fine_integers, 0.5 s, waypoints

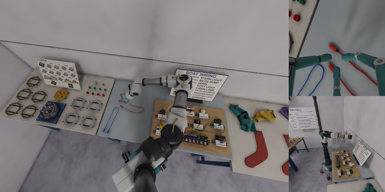R 559 -178 64, 39 30 -87, -69 -53 -49, 23, tips 0 -19 200, 16 9 200, -15 9 199. Base. Camera 31 -47 1105, 38 -27 -89, -59 -81 0
55886,-17844,6382,-23900,11766,-3029,2343,0,-1873,19980,1571,884,19957,-1530,869,19932,0,0,0

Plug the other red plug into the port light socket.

59136,-15608,151,-21411,10886,-4534,2365,0,-1830,19976,1584,882,19952,-1558,876,19941,-7,14,-1
